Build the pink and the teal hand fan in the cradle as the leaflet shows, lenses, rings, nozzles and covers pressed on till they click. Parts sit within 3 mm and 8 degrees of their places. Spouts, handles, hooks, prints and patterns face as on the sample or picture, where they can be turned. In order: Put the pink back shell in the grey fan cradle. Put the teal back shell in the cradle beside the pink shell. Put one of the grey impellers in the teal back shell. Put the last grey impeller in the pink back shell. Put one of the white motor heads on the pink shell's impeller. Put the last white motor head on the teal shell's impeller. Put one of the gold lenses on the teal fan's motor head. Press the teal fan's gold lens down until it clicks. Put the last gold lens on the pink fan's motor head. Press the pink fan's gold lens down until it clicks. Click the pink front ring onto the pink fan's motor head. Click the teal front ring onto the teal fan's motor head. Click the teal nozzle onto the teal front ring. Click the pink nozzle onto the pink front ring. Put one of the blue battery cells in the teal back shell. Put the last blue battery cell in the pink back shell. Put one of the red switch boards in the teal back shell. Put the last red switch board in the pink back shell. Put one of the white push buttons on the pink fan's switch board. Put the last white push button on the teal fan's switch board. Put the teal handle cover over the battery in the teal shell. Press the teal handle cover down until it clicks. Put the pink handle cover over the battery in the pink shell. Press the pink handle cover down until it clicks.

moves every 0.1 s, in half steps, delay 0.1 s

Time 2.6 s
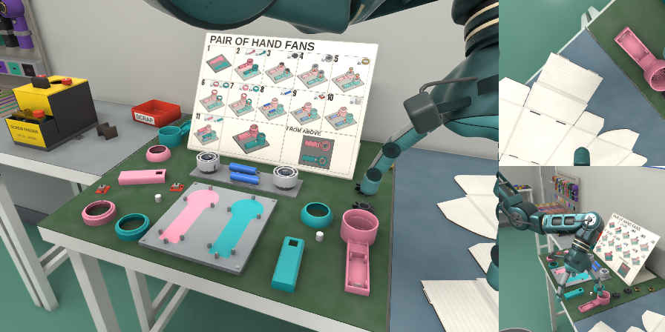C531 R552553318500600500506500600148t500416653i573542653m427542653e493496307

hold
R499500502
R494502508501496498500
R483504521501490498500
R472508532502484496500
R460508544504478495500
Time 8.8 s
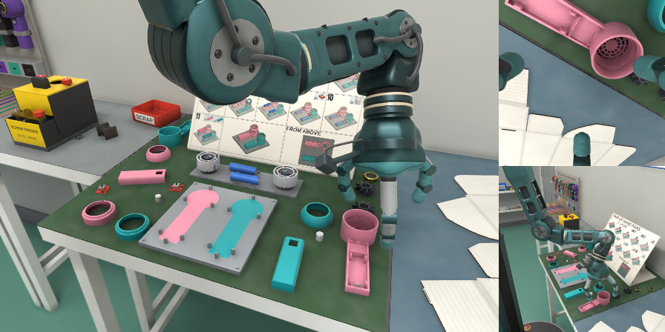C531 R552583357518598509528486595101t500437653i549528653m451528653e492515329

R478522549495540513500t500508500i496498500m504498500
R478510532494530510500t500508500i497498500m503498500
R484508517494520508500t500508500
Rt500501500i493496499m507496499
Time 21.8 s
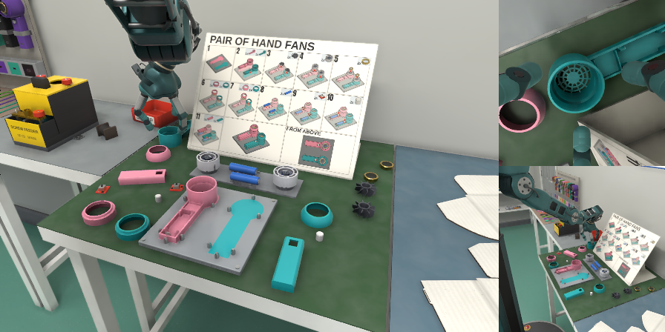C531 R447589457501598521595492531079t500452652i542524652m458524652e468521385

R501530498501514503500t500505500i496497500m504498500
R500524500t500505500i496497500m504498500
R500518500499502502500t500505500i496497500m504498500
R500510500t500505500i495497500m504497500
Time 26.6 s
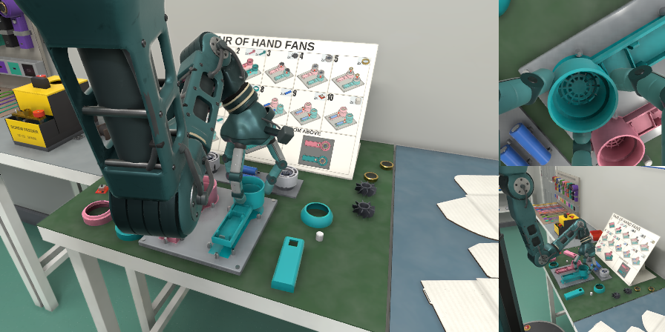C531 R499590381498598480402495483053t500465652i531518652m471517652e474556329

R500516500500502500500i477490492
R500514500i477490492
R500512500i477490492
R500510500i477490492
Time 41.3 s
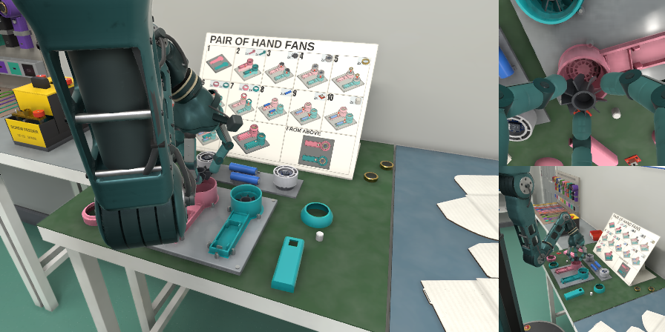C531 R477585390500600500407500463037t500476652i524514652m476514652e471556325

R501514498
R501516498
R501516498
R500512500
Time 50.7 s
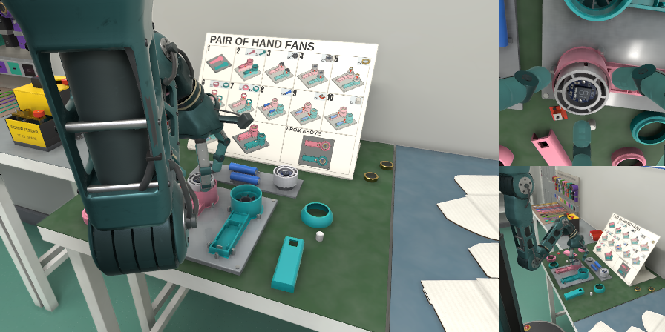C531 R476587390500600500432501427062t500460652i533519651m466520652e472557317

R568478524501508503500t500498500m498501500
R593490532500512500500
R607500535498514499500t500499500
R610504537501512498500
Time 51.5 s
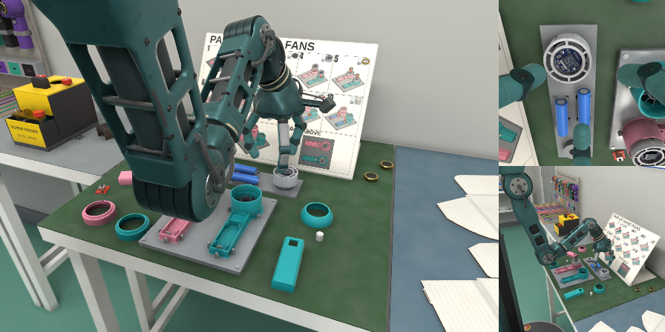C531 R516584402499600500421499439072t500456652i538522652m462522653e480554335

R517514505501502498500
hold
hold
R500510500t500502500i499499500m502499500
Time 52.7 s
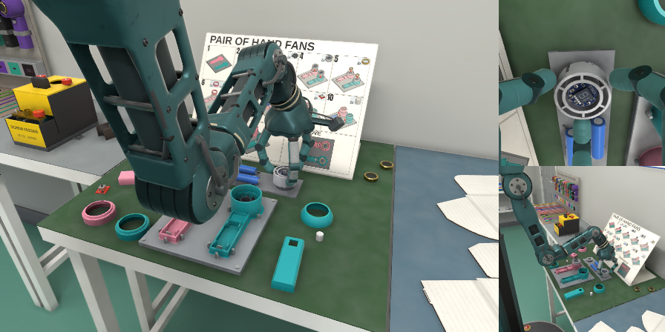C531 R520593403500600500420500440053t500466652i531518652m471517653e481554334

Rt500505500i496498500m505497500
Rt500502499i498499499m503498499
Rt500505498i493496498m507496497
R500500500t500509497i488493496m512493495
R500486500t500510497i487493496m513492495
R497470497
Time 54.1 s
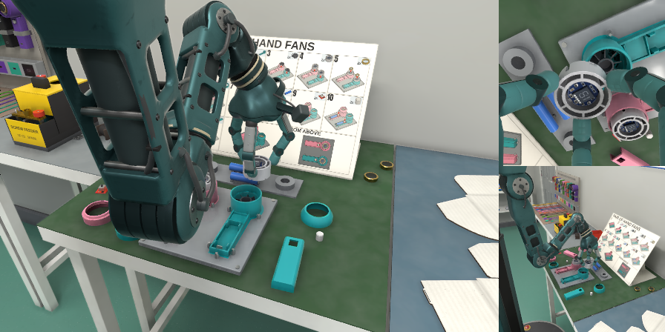C531 R504578387500600501403500474047t500469652i528516652m473515652e475556326

R491512490
R497504497497502501500
hold
hold
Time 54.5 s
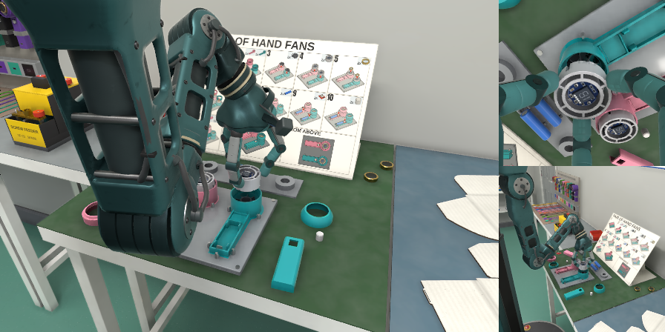C531 R499580382499600500401499486047t500469652i528516652m473515652e474557323

R499510502497498497500t500512496i486491495m515491494
R497520501495498496500t500519493i478487490m522487489
R497522501t500520492i477486489m524486488
R500520500i477486489
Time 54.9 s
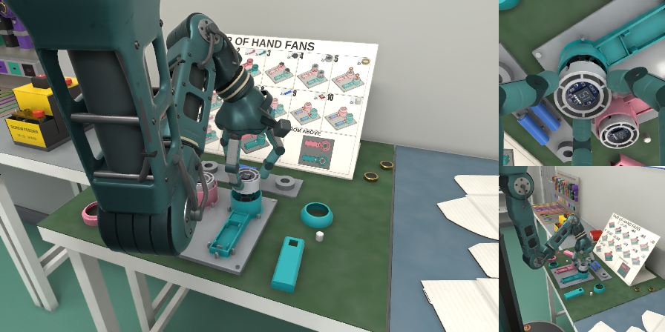C531 R498582382501600499401500485046t500469652i528516652m474515652e473557323

R500518500i477486489
R498514499i477486489
R500512500
R500514500
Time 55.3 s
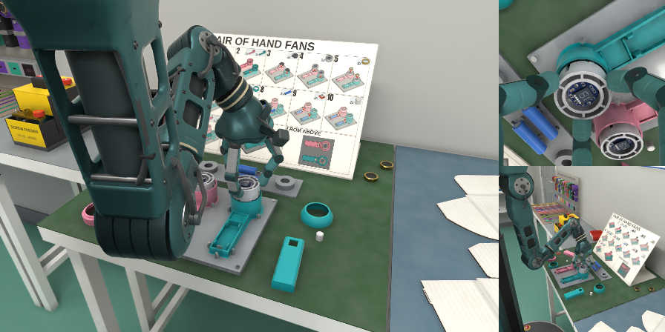C531 R498586382501600498401501485046t500469652i528516652m474515652e473557321

R500514500
R500512500
R501514498
R501516498
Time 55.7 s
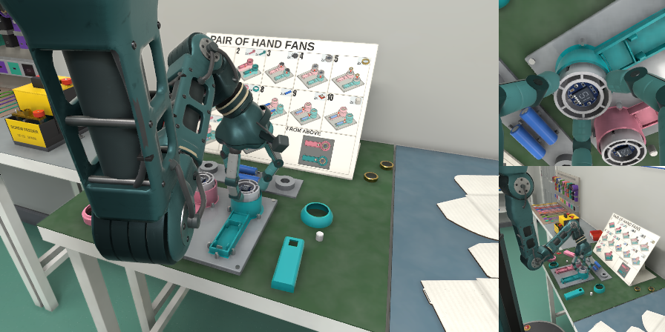C531 R498589382501600498401501485045t500469652i528516652m474515652e473557320

hold
R500512500
hold
hold
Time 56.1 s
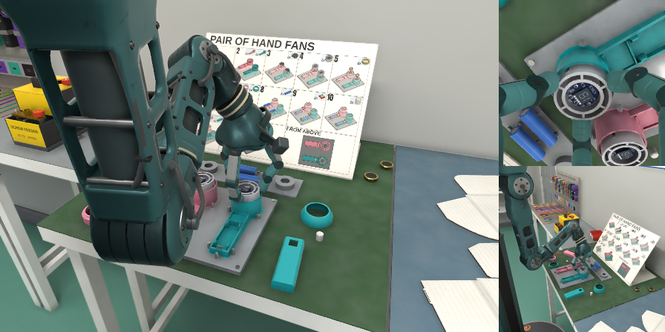C531 R498589382501600498401501485045t500469652i528516651m474515652e473557320

R499506497t500515494i483489493m518489492
R499502497t500505498i494496498m506496498
R501500498t500499500i501500500m499500500
Rt500499500
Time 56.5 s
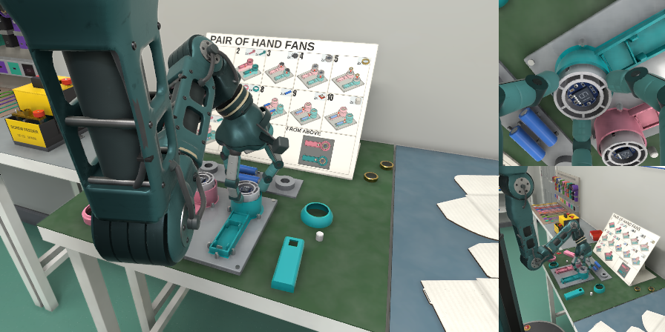C531 R498589382501600498401501485046t500469652i528516651m474515652e473557320

Rt500498500i501501500m499501500
Rt500498500i502501500m499501500
Rt500496500i504502500m495503500
Rt500496500i504502500
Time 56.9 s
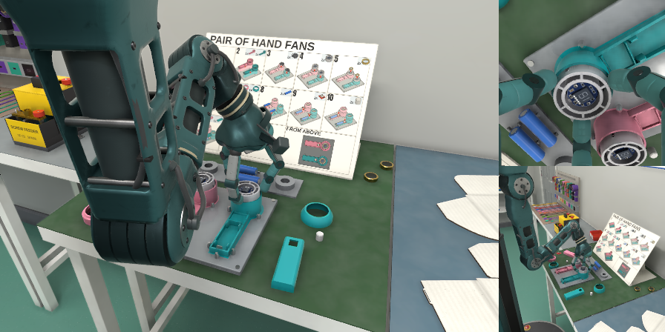C531 R498589382501600498401501485051t500466652i530517652m472516652e473557320

Ri502501501
R500492500t500500501m501500500
R500478500t500505500i495497500m506496499
R516470504500506500500t500501500i499499500m501499500
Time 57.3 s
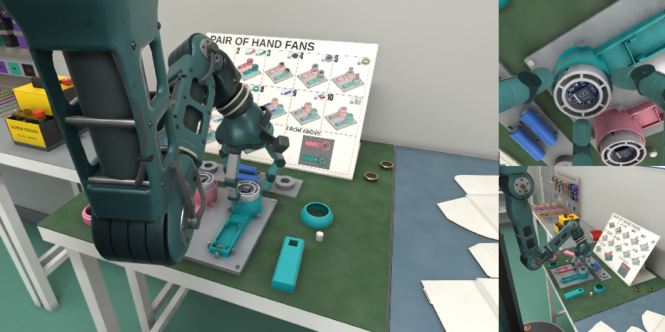C531 R498588382501600498401501485058t500463653i533519652m468518652e473557320

R547474513499518502500t500502500i498499500m501499500
R580486520500528504500
R608498527500538504500
R626506530501544503500
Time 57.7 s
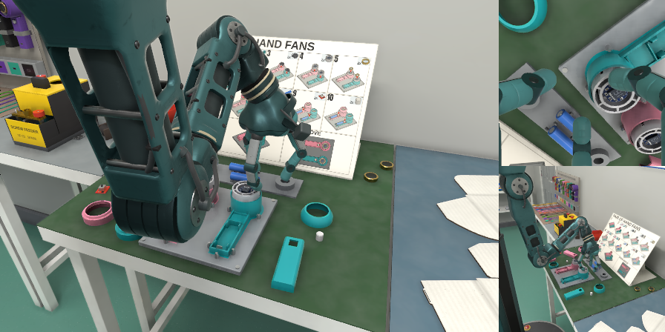C531 R511584385498600498400498501053t500466653i531518652m470517652e476556328

R630512532503544503500
R630514532502544505500t500499500
R630514532502544505500
R623514533501540503500
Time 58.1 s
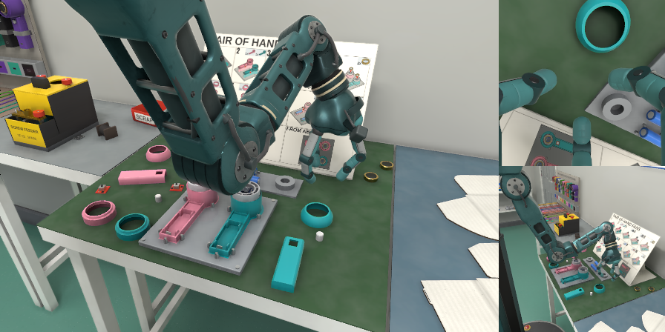C531 R539586392493600500406493534053t500465653i531518652m470517652e490550344

R612516537502536501500
R598516545501532498500
R571516553499522493500
R544516561496514488500
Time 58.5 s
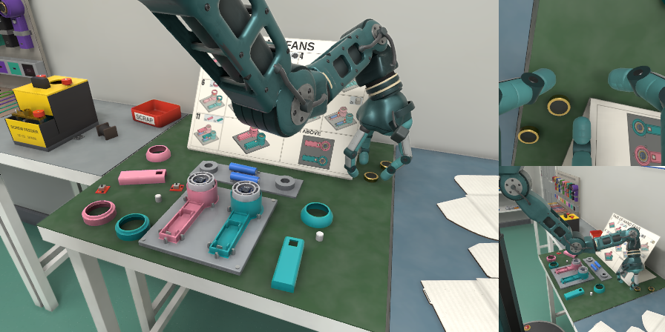C531 R563590400492600502419492557053t500465653i531518652m470517652e508537357

R525518556496508488500
R510518539497504490500
R502514520
hold
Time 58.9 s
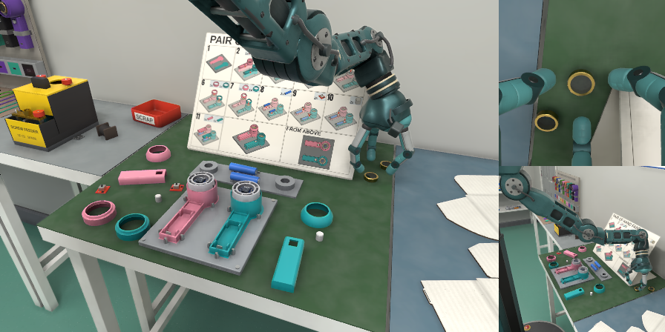C531 R568593410499600500422500562053t500465653i531518652m470517652e515523369

hold
R498502499
hold
hold
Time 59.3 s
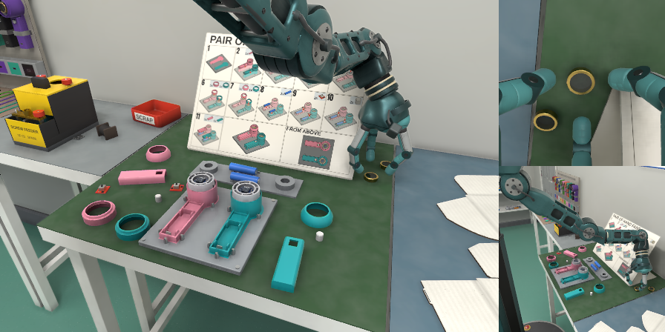C531 R568594410500600500422500562053t500465653i531518652m470517652e515522370

R500498500
Re497514497
Re495526496
Re495534496
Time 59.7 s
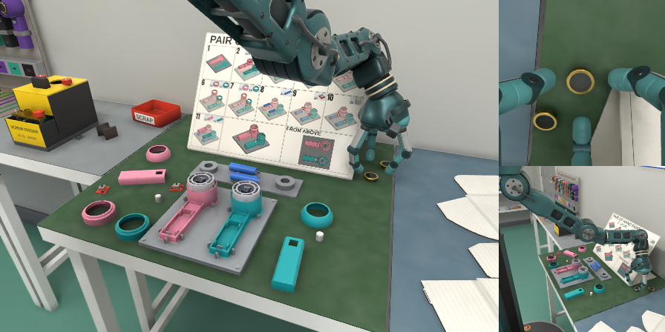C531 R568594410500600500421500562053t500465653i531518652m470517652e514523370

Re495534496
Re497532497
R500500500
Re498512499
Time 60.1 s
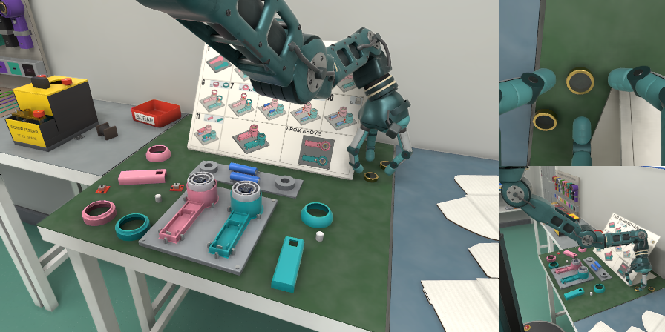C531 R568594410500600500421500562053t500465653i531518652m470517652e514530369

hold
hold
hold
hold
R502510501t500504500i497499500m502499500
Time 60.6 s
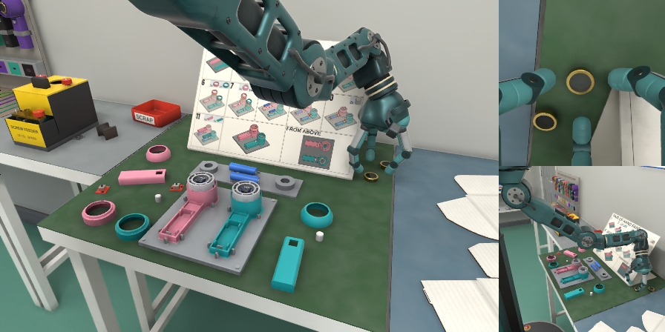C531 R568594410500600500421500562053t500465653i531518652m470517652e514532369

R502520501t500505500i496498500m504498500
R502522501t500505500i496498500
R502520501501500498500t500505500i496498500m503498500
R500516500t500505500i496498500m503498500
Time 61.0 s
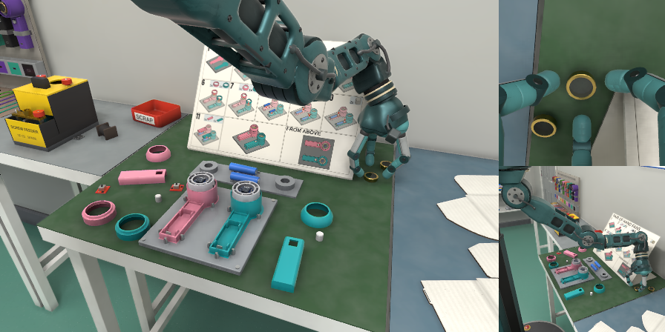C531 R568597411499600500421500562046t500469653i528516652m473516652e514531370

R500514500t500505500i496498500m503498500
R500508500t500505500i496498500m503498500
R500504500t500505500i496498500m503498500
R500502500t500505500i496498500m503498500
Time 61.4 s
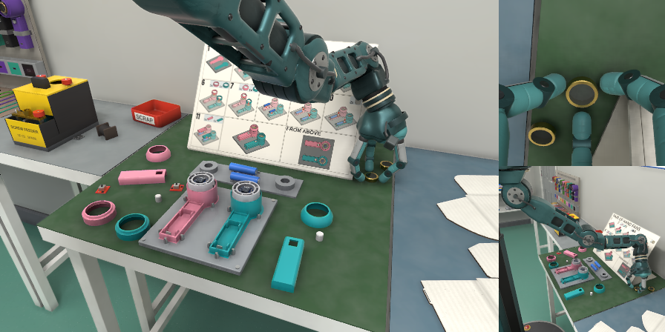C531 R568600411500600500421500562036t500475653i523513652m476514652e514531370

Rt500505500i496498500m503498500
Rt500505500i496498500m503498500
Rt500500499i500500499m503498501
Ri500500499m504498500
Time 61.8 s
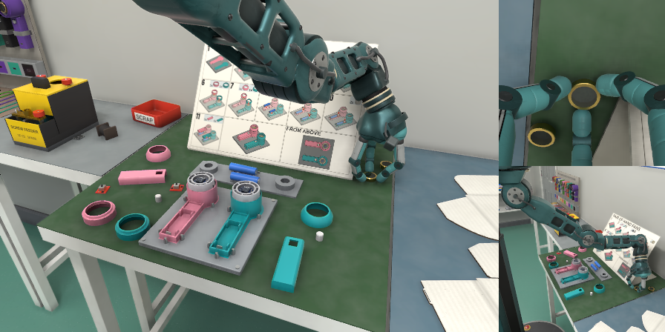C531 R568600411500600500421500562028t500480653i520512653m479512652e514531370

Rt500505498i495497498m503498498
Rt500509497i491495496m507496496
Ri490494497
hold
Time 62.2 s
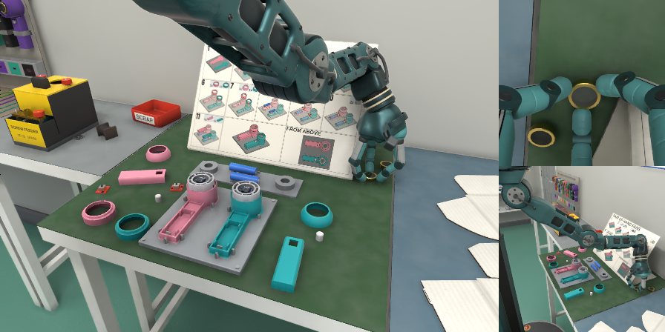C531 R568600411500600500421500562027t500481652i520512652m481511652e514531370

hold
R500488496
R497476490501498503500
R491472470502494505500
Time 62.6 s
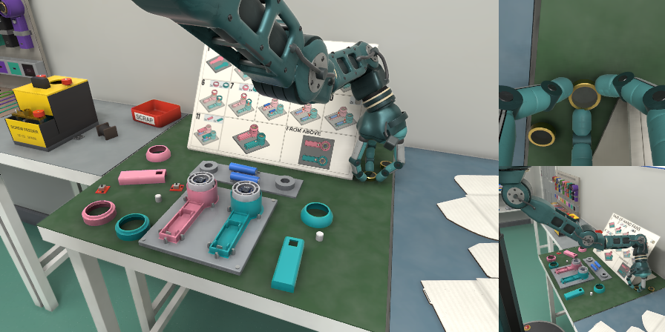C531 R568599410500600500421500562026t500482652i520511653m481511652e514531369

R481470451505488509500
R456472443505480509500t500508497i490495495m508496497
R432472444502472505500i488494495m509495496
R409474452501464503500t500509496i487494494m510495496
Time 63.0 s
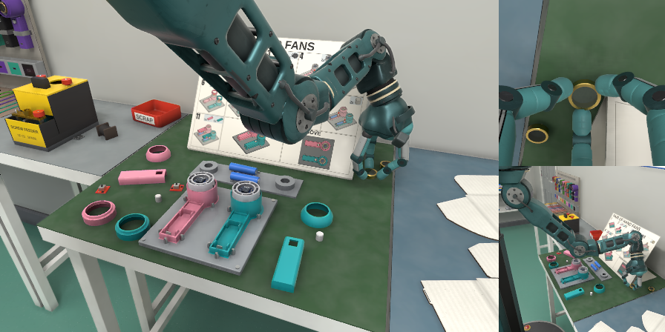C531 R563593401495600503416494554026t500482652i520511653m481511652e509544359

R391478460501458498500i487494494
R380480466499454497500i487494494
R377480469497454497500i487494494m510495496
R376478471498454495500i487494494
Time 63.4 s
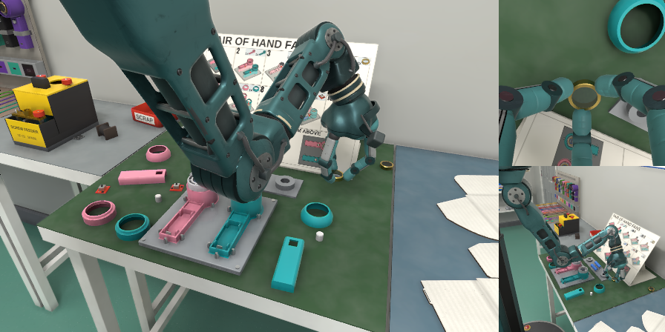C531 R544588393495600503405495531025t500482652i519511652m481511652e493557346

R378480471500452496500i487494494m510495496
R381482473499452497500i487494494m510495496
R383482474498454499500i487494494m510495496
R407490479498462499500i487494494m510495496
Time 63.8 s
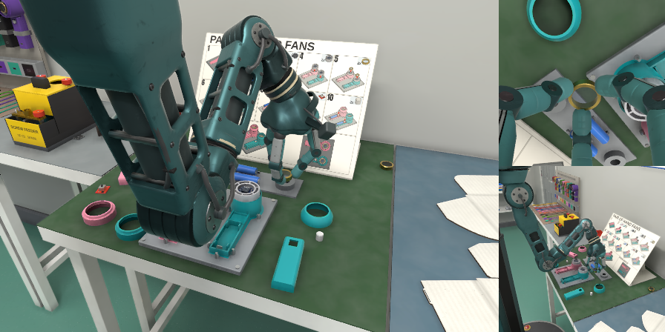C531 R517583386499600501400499496025t500482652i519511652m481511652e479563332

R438504488500476500500i487495494m510495496
R467508495499488502500i487495494m510495496
Ri487495494m510495496
R500502500499498502500i487495494m510495496
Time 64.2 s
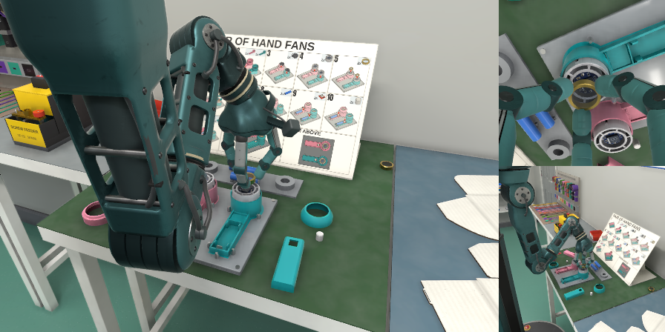C531 R500582382501600500404501472025t500482652i519511652m481511652e474564324

R500500500i487495494m510495496
Rt500509496i486495494m510495496
R500504500i486495494m510496496
R500514500i486495494m510496496
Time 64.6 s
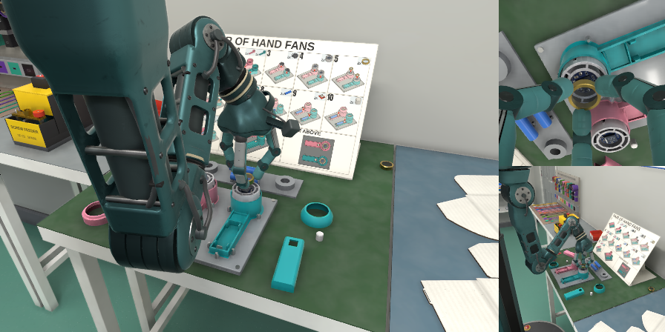C531 R499582382500600500404500471025t500482652i519511652m481511652e474564324

R500516500i486495494m510496496
R500512500i486495494m510496496
R500508500i486496494m510496496
R500506500i486496494m510496496
